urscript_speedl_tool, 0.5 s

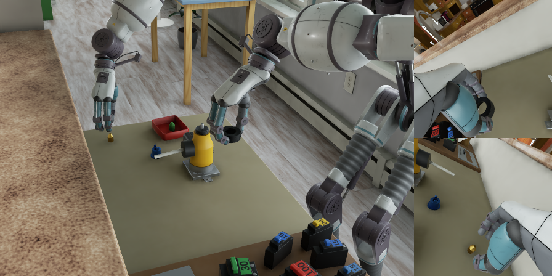R -297 747 1380, 0 100 -6, -11 -6 -99, 46, tips 21 25 153, 34 90 154, 9 91 154. L 73 581 1044, 1 100 0, 74 0 68, 42, tips 21 -24 153, 30 -87 154, 6 -86 155. Base. Camera 813, 2 50 87, 100 -3 0

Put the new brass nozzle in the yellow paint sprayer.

speedl(in_tool([0.009, 0.004, 0.021, 0.00, 0.00, 0.00]), a=5) # right
rq_move(177) # right
set_thumb([0.000, 0.010, 0.000]) # right
set_index([0.000, -0.008, 0.000]) # right
set_middle([0.000, -0.011, 0.000]) # right
speedl(in_tool([0.000, 0.000, 0.000, 0.00, 0.00, 0.00]), a=5) # left
rq_move(198) # left
set_thumb([0.000, 0.000, 0.000]) # left
set_index([0.000, 0.000, 0.000]) # left
set_middle([0.000, 0.000, 0.000]) # left
set_base([0.000, 0.000, 0.000])
